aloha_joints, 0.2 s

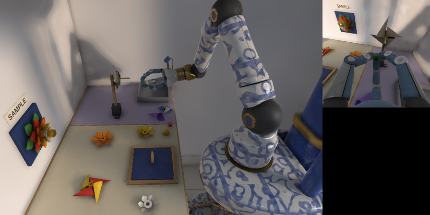R joints 69 38 -8 119 97 83 -40, 405 -366 188, 99 8 -15, 1 -91 -42, 12, tips 0 -14 146, 13 7 147, -11 7 146. Torso joints 480. Base. Camera 413 467 660, -8 -80 -59, -100 10 0
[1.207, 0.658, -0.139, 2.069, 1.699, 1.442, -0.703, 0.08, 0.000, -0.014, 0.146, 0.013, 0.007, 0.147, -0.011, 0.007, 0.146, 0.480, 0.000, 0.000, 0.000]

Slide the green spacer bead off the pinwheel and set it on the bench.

[1.175, 0.642, -0.174, 1.992, 1.555, 1.408, -0.653, 0.00, 0.000, -0.006, 0.142, 0.003, -0.001, 0.141, -0.002, 0.002, 0.141, 0.480, 0.000, 0.000, 0.000]
